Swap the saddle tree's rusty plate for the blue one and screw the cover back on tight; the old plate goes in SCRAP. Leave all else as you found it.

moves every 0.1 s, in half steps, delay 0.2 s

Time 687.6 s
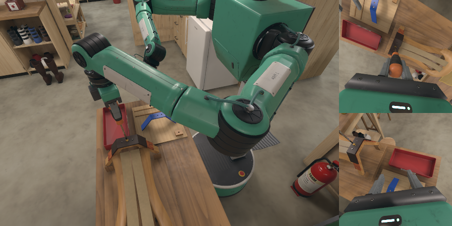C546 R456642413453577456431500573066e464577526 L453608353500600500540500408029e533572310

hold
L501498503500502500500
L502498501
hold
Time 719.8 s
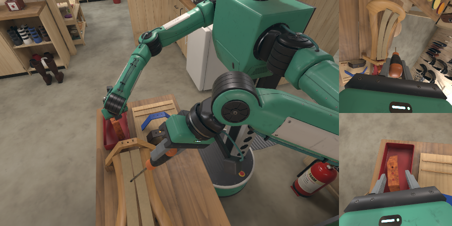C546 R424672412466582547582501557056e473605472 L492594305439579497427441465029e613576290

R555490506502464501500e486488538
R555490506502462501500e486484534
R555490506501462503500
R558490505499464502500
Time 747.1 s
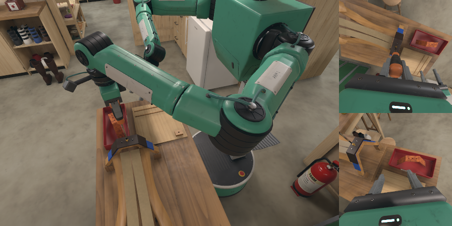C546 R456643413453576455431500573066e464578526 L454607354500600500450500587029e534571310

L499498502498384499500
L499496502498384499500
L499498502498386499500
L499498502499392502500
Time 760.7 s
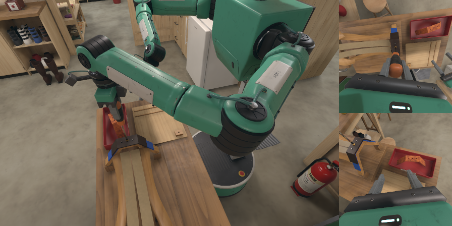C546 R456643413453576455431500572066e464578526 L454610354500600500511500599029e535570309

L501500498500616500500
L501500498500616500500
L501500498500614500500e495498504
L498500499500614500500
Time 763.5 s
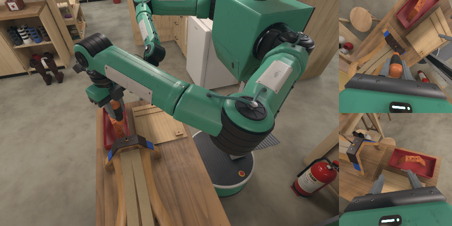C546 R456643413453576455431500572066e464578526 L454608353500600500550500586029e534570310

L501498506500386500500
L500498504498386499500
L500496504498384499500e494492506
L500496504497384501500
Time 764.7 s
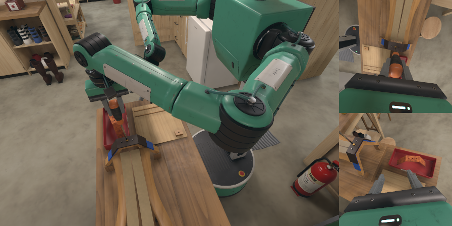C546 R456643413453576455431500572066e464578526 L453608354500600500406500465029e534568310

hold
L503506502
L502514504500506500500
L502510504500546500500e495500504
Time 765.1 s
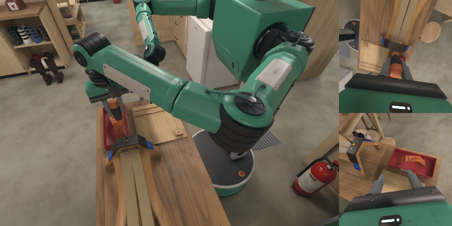C546 R456643413453576455431500572066e464578526 L453608354500600501408500461029e534568310

L503504502500588500500
L506502501500610500500
L506502501500616500500
L504502500502616501500
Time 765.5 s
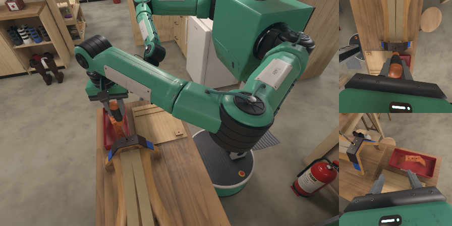C546 R456643413453576455431500572066e464578526 L453610355500600500400500501029e534568310

L506502499502616501500
L506502499502616501500
L506502499500616500500
L503502499500616500500
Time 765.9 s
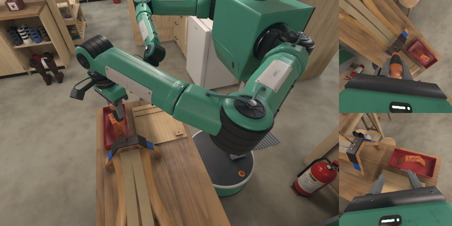C546 R456643413453576455431500572066e464578526 L454610354500600500434500575029e534570310

L503502499500616500500e496502502
L502500497500616500500
L502500497502616501500
L501500498502616501500
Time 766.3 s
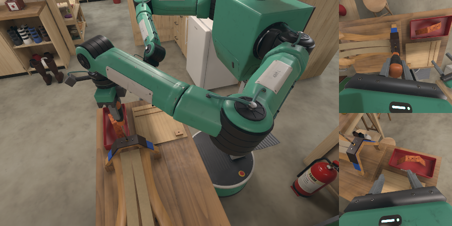C546 R456642413453576455431500573066e464578526 L454610354500600500511500599029e534570310

L501500498500616500500
L500500500500614500500
L500500500500614500500
L500500500500616500500e495502504
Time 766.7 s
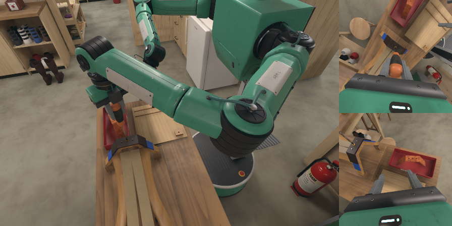C546 R456643413453576455431500572066e464578526 L454610353500600500582500558029e534571309

L500500500500616500500
L499500502500616500500
L499500502500614500500
L499500502501614498500
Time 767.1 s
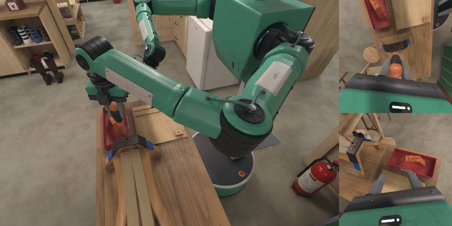C546 R456643413453576455431500572066e464578526 L453610353500600500598500478029e534572310

L499500502501616498500
L501500503500616500500e494498506
L502498504502608501500
L502492504500568500500
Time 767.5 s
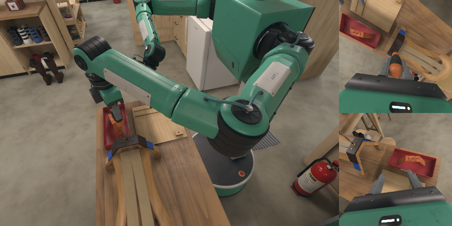C546 R456643413453576455431500573066e464578526 L453610353500600500549500413029e533573310

L502486501500518500500
L503486499498458499500
L504492500497412501500
L504496500497390501500
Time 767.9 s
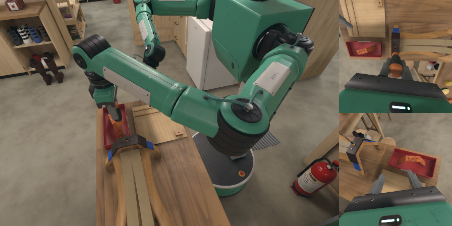C546 R456643413454577455431500573066e464578526 L452609353500600500516500401029e533572310

L504498500499386502500
L504498500500384500500
L504498500500384500500e500496500
L506496501499384502500
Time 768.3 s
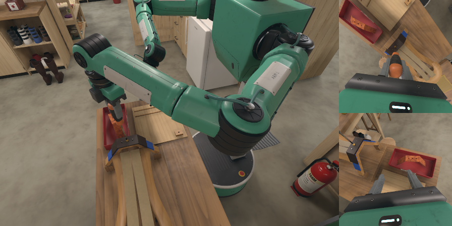C546 R456643413453576455431500572066e464578526 L453608353500600500581500441029e534571310

L505496503497386501500
L505498503498386499500
L505498503500386500500
L505498503499384502500
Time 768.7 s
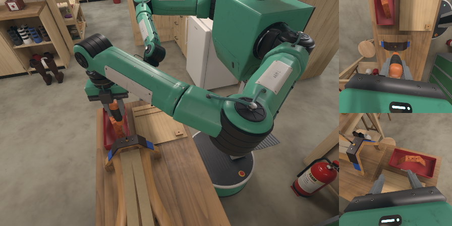C546 R456643413453576455431500572066e464578526 L454608353500600500598500521029e534570310

L505498503497384501500e498490503
L504496505498384499500
L503496507498386499500
L503498507497386501500
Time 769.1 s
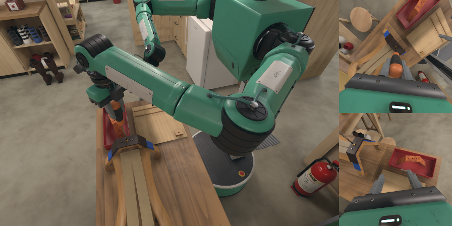C546 R456643413454577455431500572066e464578526 L454608353500600500550500587029e535570309

L501498506497384501500
L501498506499384502500
L500498504500384500500
L501498503498386499500
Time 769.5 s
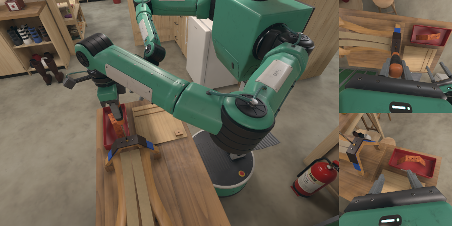C546 R456643413453576455431500573066e464578526 L454608354500600500469500595029e534569310

L501496503498386499500
L500496504497386501500e494490506
L498496503497384501500
L499496502499384502500
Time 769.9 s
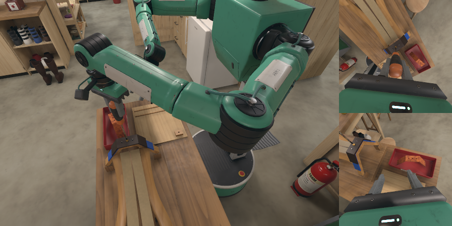C546 R456643413453576455431500573066e464578526 L454608354501600500409500541029e534569310

L500500500500392500500
L502498501500432500500
L502498501500474500500
hold
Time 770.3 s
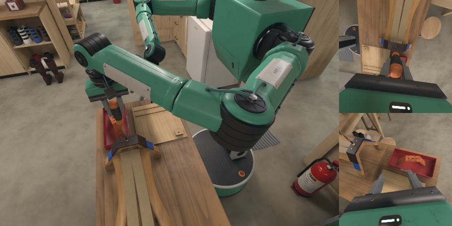C546 R456643413453576455431500572066e464578526 L453608354500600500406500465029e534567310

hold
L503504502
L505512503500508500500
L505510503500546500500
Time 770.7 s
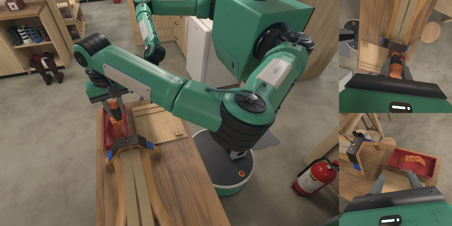C546 R456643413453576455431500572066e464578526 L453608354500600500408500460029e534567310

L505502503500588500500
L505500503500610500500
L506500501500616500500
L504500500501616498500e499500502
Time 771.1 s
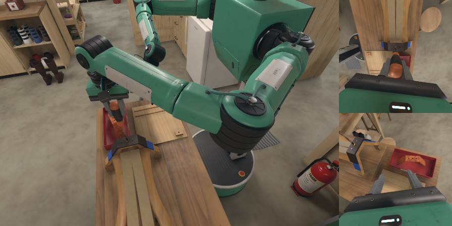C546 R456643413453576455431500572066e464578526 L453610355500600500400500501029e534568310

L506500499501616498500
L506500499501616498500
L506500499502614501500
L506500499502616501500
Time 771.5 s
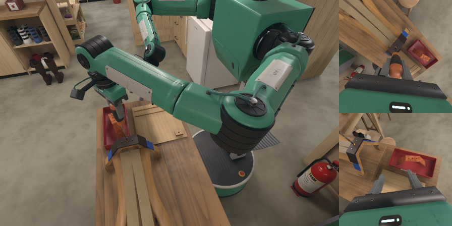C546 R456643413453576455431500573066e464578526 L454610354500600500434500575029e534569310

L504500498501616498500
L503500499501614498500
L503500499500614500500
L503500499500616500500e496502502
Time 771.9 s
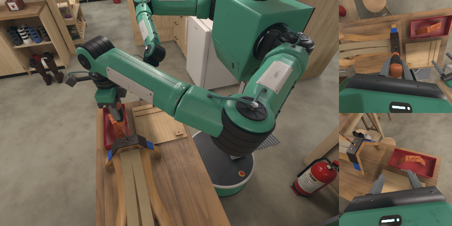C546 R456643413453576455431500573066e464578526 L454610354500600500512500599029e535570309

L501500498501616498500
L499500497501616498500
L500500500501614498500
L500500500500616500500
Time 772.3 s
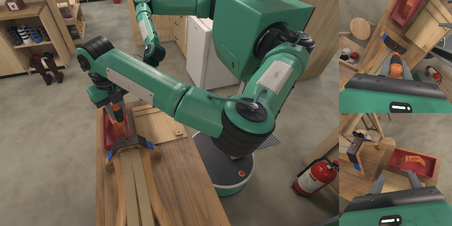C546 R456642413453576455431500572066e464578526 L454610353500600500582500558029e535571309

L500500500500616500500
L500500500500616500500e491498506
L499500502500616500500
L499500502500616500500
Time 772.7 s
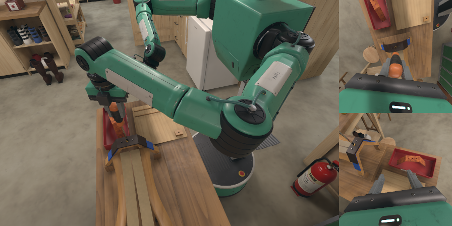C546 R456643413453576455431500572066e464578526 L453610353500600500598501478029e534572309

L500500504500614500500
L500500504500614500500
L501498503500608500500
L501492503500568500500
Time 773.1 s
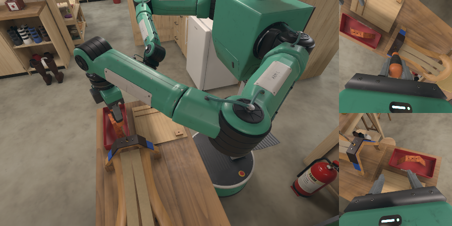C546 R456643413453576455431500572066e464578526 L453610353500600501558501418029e534572310

L502486501500518500500
L503486499497458501500
L504492500497412501500
L504496500500390500500e499494502
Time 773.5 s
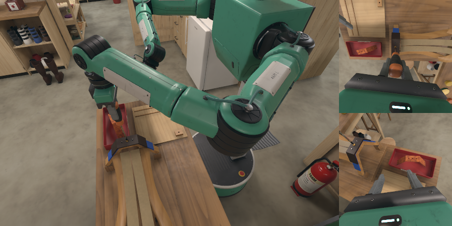C546 R456643413454577455431500572066e464578526 L452609353500600500516500401029e533572310

L504496500500386500500
L506496499499384502500
L506498501497386501500
L506498501500386500500
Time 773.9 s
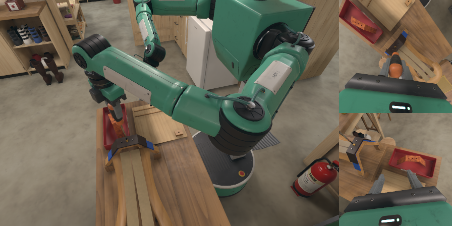C546 R456643413453576455431500572066e464578526 L453608353500600500581500442029e534571310

L506498501500386500500
L506496501497384501500
L505496503497384501500e499494502
L504498505500386500500
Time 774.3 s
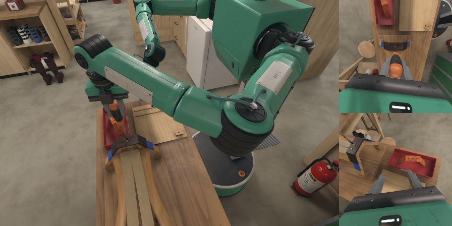C546 R456643413453576455431500572066e464578526 L454609353500600500598500521029e534571309

L504498505500384500500
L503498507498384499500
L503496507497386501500
L503496507497386501500e494490506
